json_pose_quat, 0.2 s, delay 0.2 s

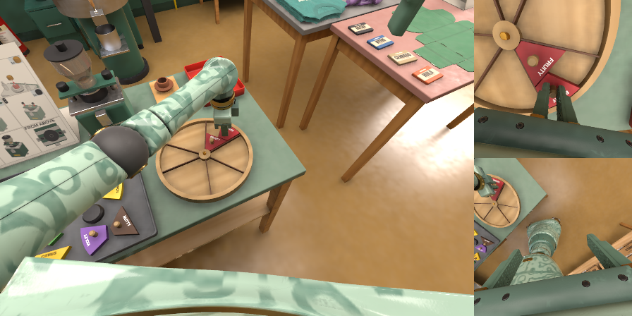R 362 -197 1285, 0 0 -100, 0 -100 0, 110. L 566 78 843, 1 -1 -100, 99 11 0, 13. Base. Camera 122 5 1396, 53 4 -85, 8 -100 0
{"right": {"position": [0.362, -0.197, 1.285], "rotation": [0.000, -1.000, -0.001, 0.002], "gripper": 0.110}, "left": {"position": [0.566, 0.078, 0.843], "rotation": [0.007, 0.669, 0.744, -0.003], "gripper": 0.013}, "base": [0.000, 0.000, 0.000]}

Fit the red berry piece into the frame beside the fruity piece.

{"left": {"position": [0.567, 0.077, 0.842], "rotation": [0.007, 0.669, 0.743, -0.003], "gripper": 0.000}}
